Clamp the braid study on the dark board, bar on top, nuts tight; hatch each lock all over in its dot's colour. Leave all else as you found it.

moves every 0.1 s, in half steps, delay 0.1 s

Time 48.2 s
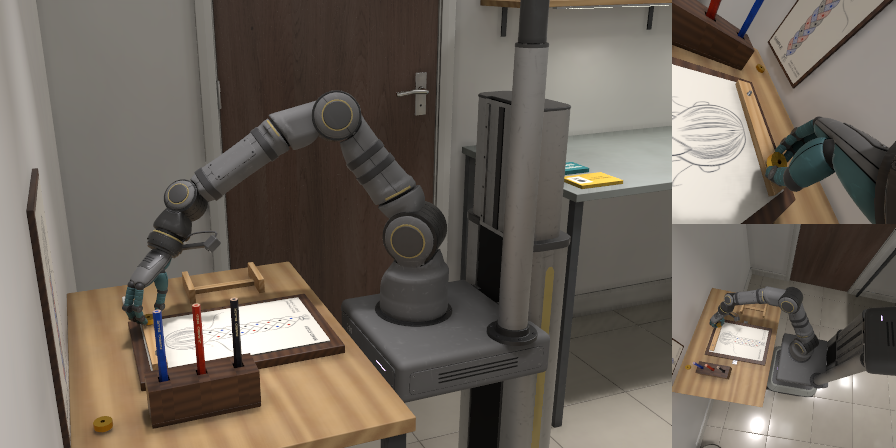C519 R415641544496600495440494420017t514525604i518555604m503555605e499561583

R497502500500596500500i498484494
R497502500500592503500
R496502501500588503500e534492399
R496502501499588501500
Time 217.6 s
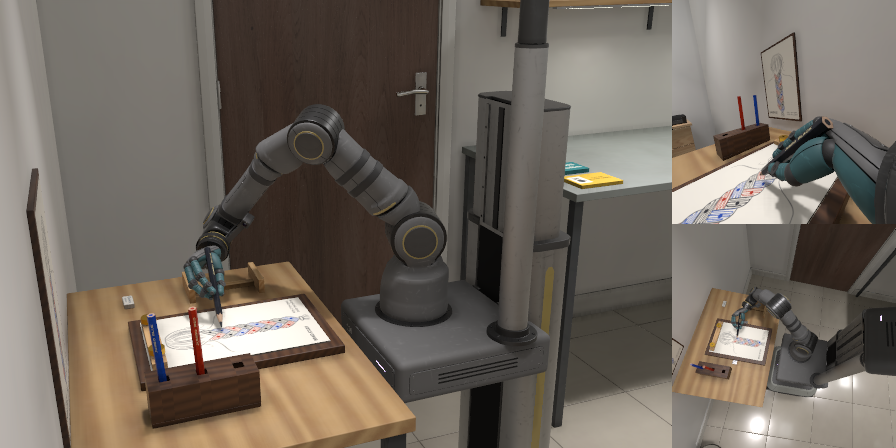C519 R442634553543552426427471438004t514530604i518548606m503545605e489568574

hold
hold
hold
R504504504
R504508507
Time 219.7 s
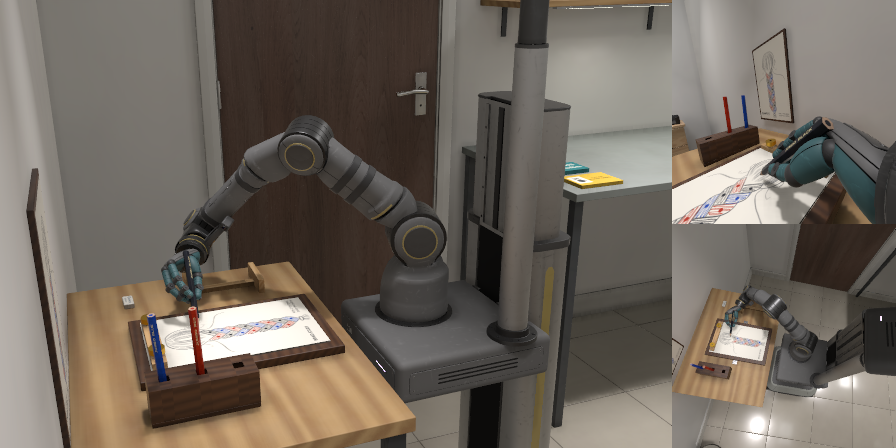C519 R433635551543552426427471438005t513530604i518548605m503545605e485573574

hold
hold
R503478497506504503500t500507498
R508454489514508503500
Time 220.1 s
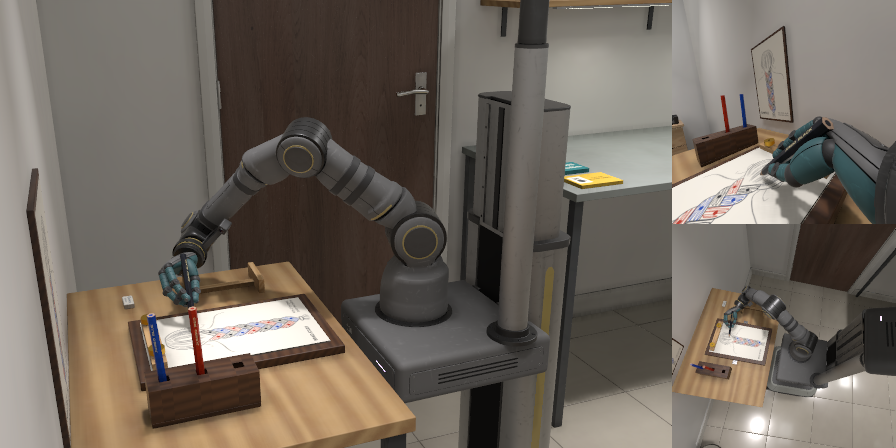C519 R432635550542552426427471438005t513530604i518548605m503545605e485573574

R525426457530518504500i499494498
R546414424542524505500
R566416389552530506500t500508498m501499499
R580430366558532506500
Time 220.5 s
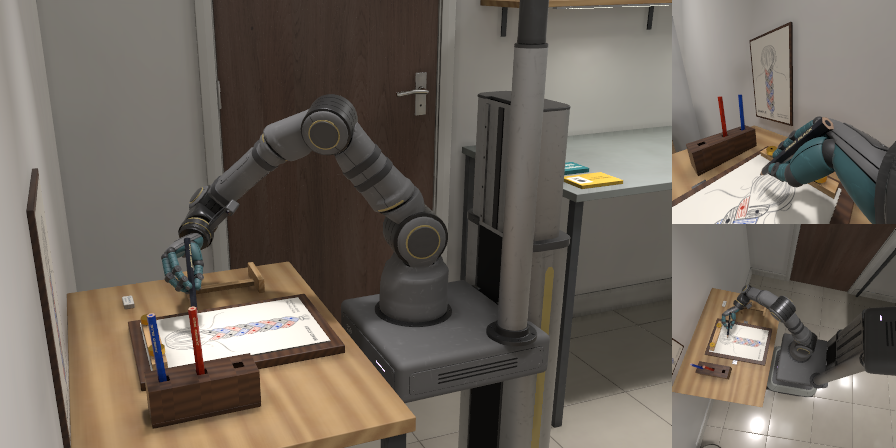C519 R436625543534564431422479441004t513530604i518548605m503545605e496562571

R587444350561534506500
R586452346562536508500t500507498
R576456353557534511500
R565460359550532512500
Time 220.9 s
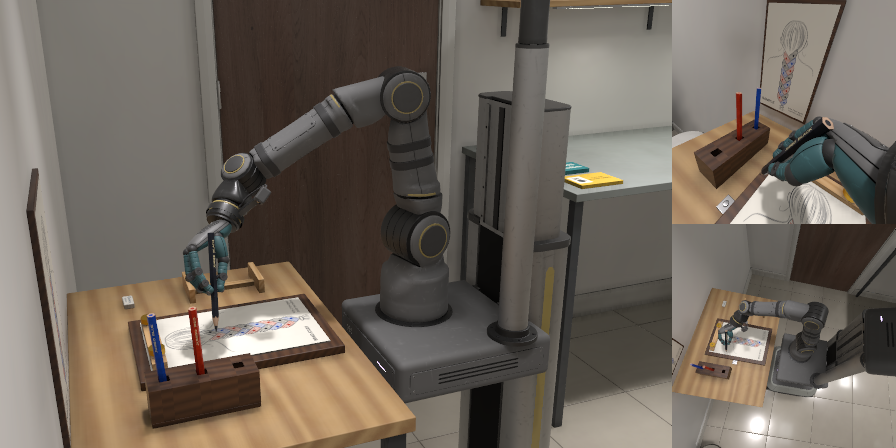C519 R450618520523585452412497452005t513530604i518549605m504546605e528550573

R552470366538526512500
R545484374530522510500
R531504399521516507500
R520524433
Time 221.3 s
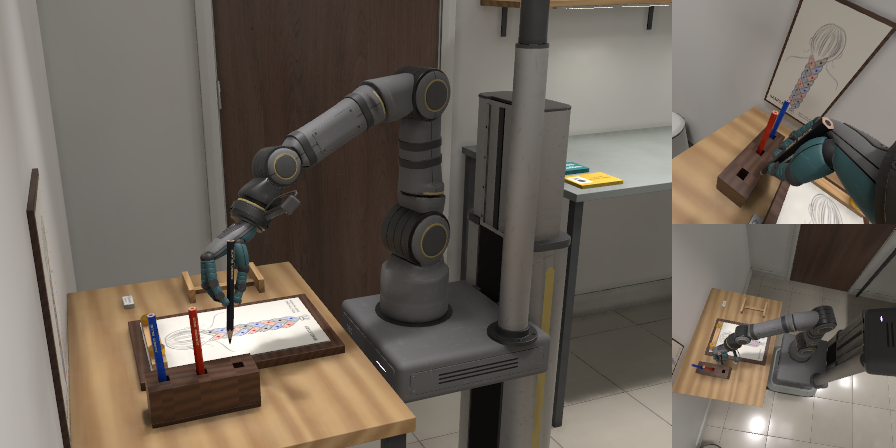C519 R458614500512595470407501464005t513530604i518549605m504546605e536549574

R509528465507504501500
hold
hold
hold
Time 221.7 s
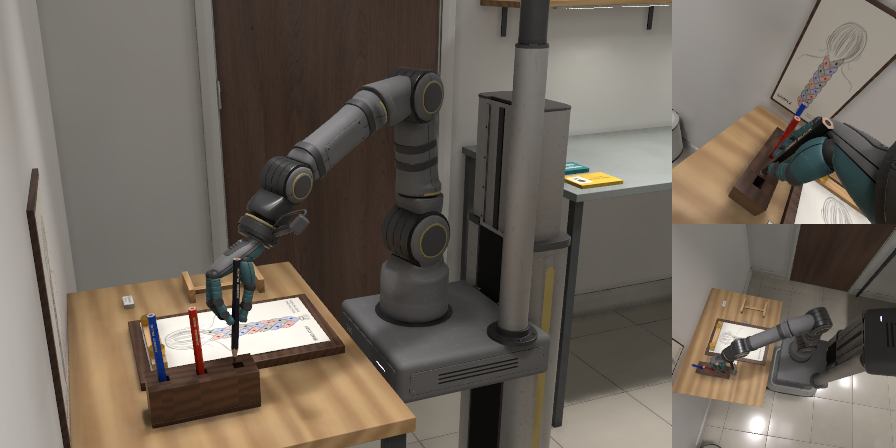C519 R460618493510596474406501467005t513530604i518549605m504546605e532550570

hold
hold
hold
R497500503
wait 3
R502504507
R504510513
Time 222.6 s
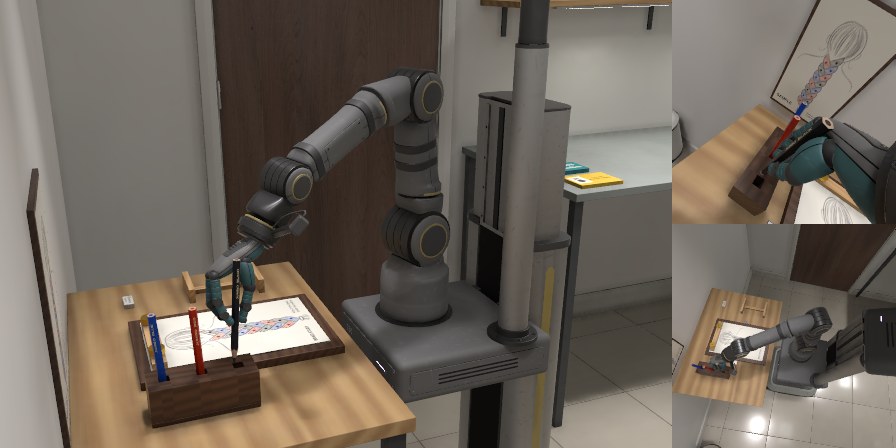C519 R460618494510596474406501467005t513530604i518549605m504546604e532550570

R503528508504502496500
R500544503508502494500
R494560494514500491500
R491568492515500490500t499506498i500495498m500499500
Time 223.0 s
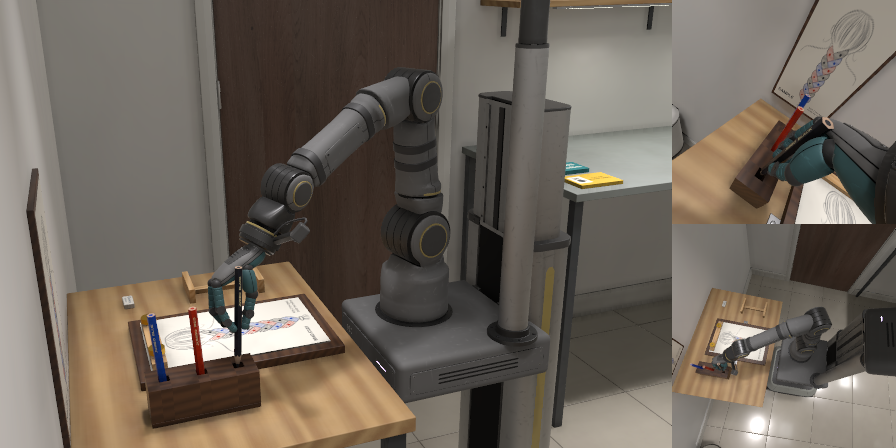C519 R461622495512596476406504467005t513530604i518549605m504546604e532550569

R491560492511500491500t500502499i500498499
R494546494508500494500t500499500i500501500m500501500
R499528499t500499500i500502500m500502500
R500512500t500498500i500502500m500503500
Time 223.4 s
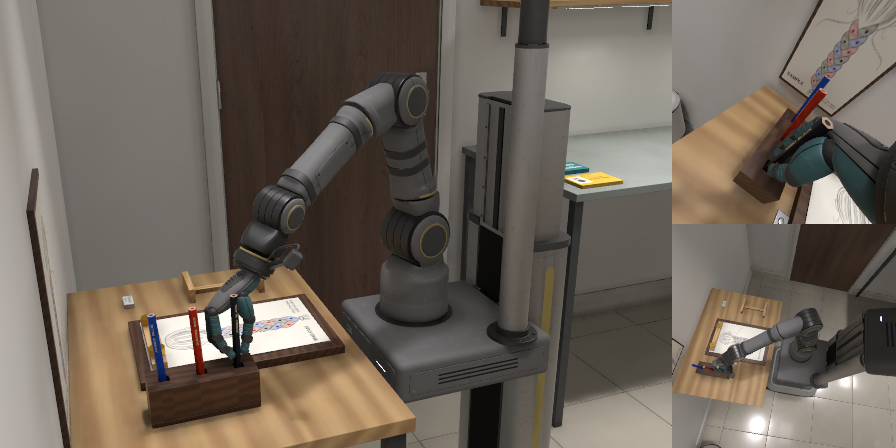C519 R460632494516597483406510468007t513529605i518550605m504546605e525551565

Rt500497500i500502500m500503500
Rt500494500i499505500m500507500
Rt500496500m500507500
Ri500503500
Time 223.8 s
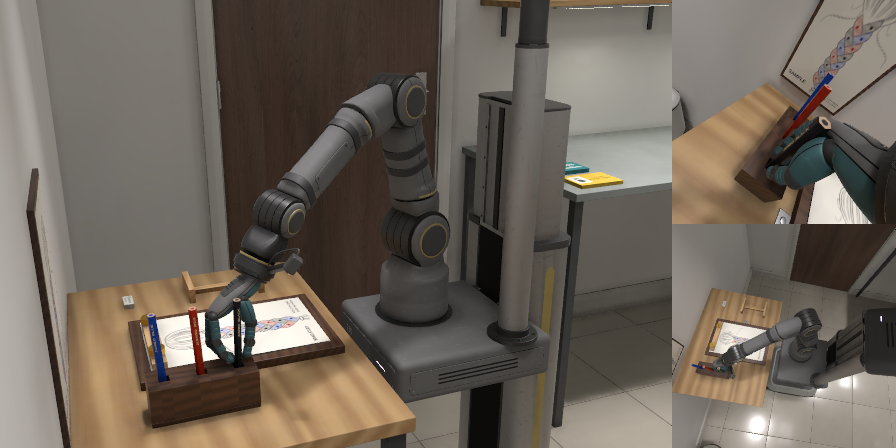C519 R460633494516597483406510468015t513525605i518554605m504551604e524551564

Rm500503501
hold
hold
R500498500
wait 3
R492498520t500497500i500502500m500502500
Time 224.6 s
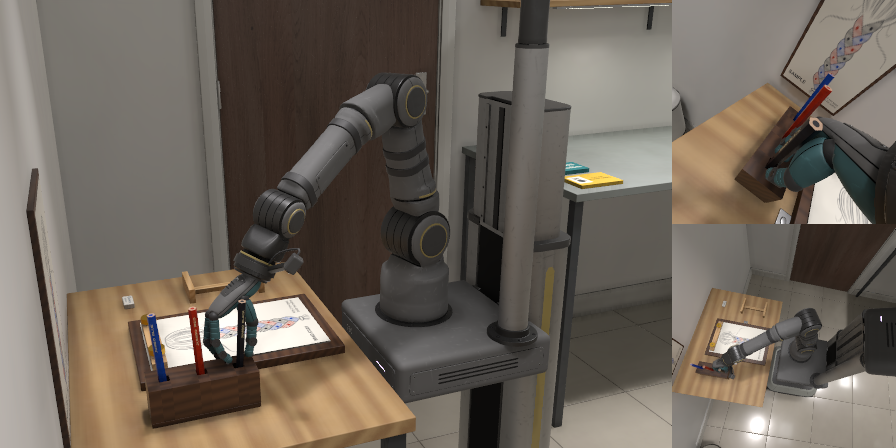C519 R460633493516597483406510468020t513524604i518556605m503556605e524551564

R486494540t500492500i500507500m500507500
R480488572
R479480596
R489468612
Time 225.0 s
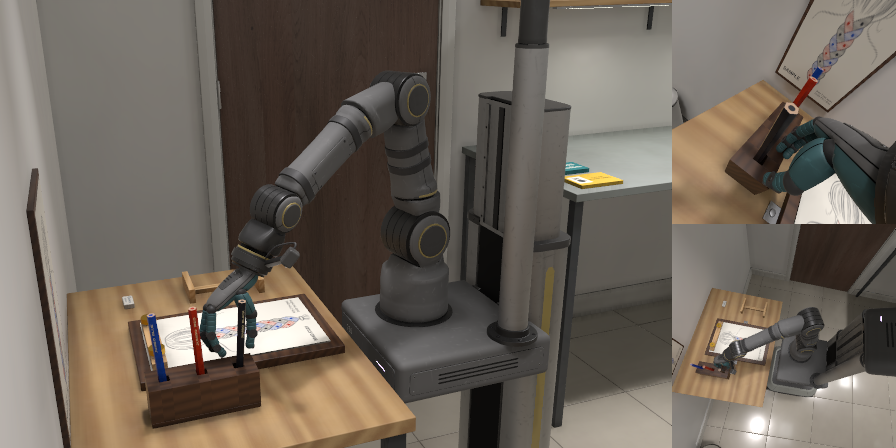C519 R458632500516597483406510468032t513517605i518562605m503562605e526551566

R501458613
R510458596
R512466573
R508480544
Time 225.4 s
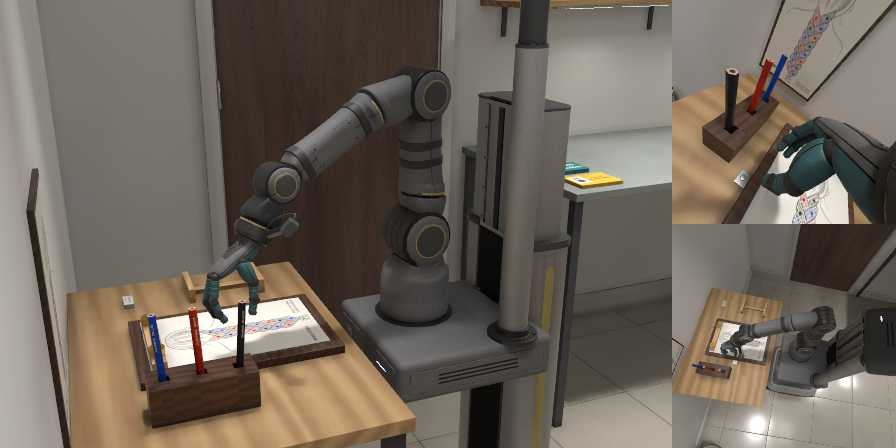C519 R458626517516597483406510468034t513516604i518562605m503563605e536549573

R503490523
hold
hold
hold
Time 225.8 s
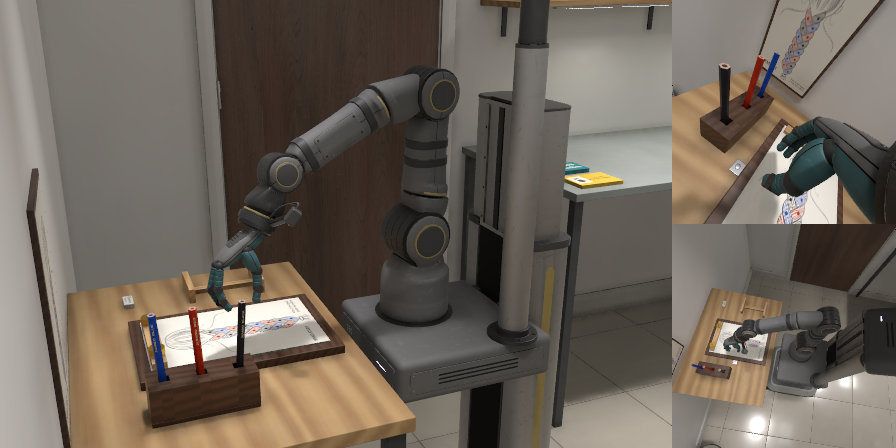C519 R459624521516597483406510468034t513516604i518562605m503563605e540550575

hold
hold
hold
hold
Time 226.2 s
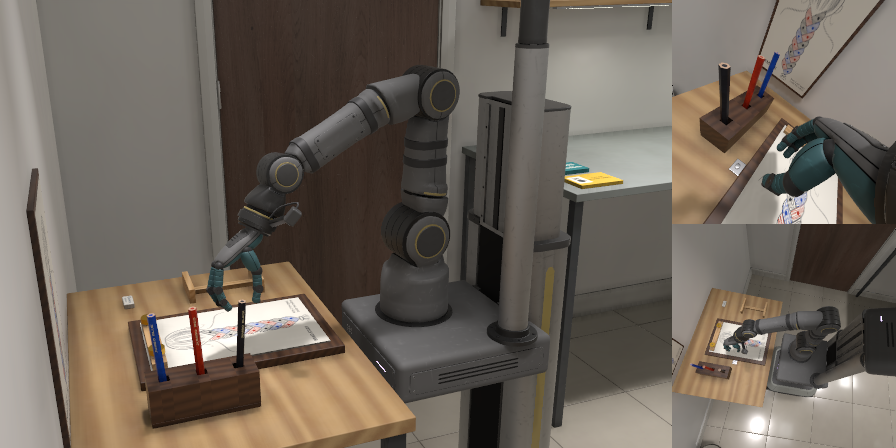C519 R459624521516597483406510468034t513516604i518562605m503563605e540550575

hold
hold
hold
hold
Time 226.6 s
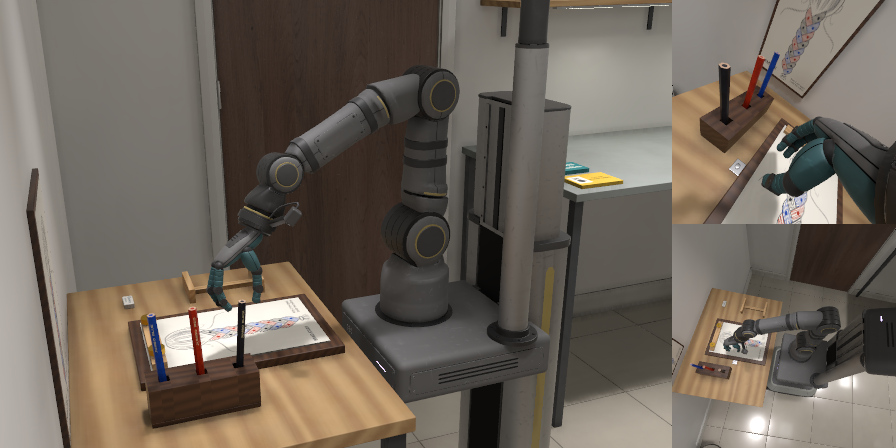C519 R459624521516597483406510468034t513516604i518562605m503563605e540550575

done
